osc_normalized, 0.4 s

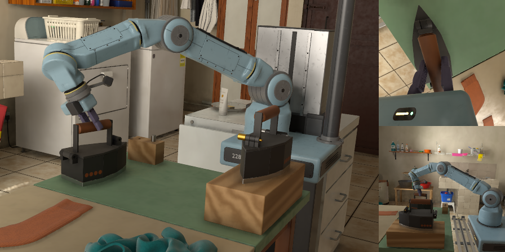R 577 -297 147, -35 36 -86, 22 93 29, 27. Base. Camera 1660 542 467, -87 -45 -22, -47 88 6

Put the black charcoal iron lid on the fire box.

[0.002, 0.000, -0.012, -0.005, -0.003, 0.000, -0.23, 0.000, 0.000, 0.000]
